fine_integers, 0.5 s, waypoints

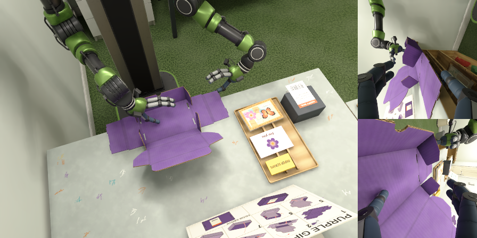R 479 57 74, 18 81 -56, 1 56 83, 120, tips 0 -69 145, 12 68 147, -12 68 147. L 404 293 42, 14 -98 -16, 1 17 -99, 96, tips 0 57 145, 12 -55 147, -12 -56 146. Base. Camera 1008 31 974, -47 7 -88, 29 95 -8
47899,5663,7449,1373,26373,13924,11980,0,-6932,14544,1151,6765,14695,-1151,6752,14694,40431,29312,4234,-1319,23090,-19547,9591,0,5746,14518,1151,-5541,14687,-1152,-5569,14646,0,0,0

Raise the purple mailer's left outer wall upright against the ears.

47761,5382,6356,1342,26347,14057,12610,0,-9663,13153,1151,6779,14693,-1151,6770,14691,42962,28891,8826,-1313,23403,-19185,9602,0,5653,14507,1152,-5576,14683,-1151,-5586,14702,-9,3,-3
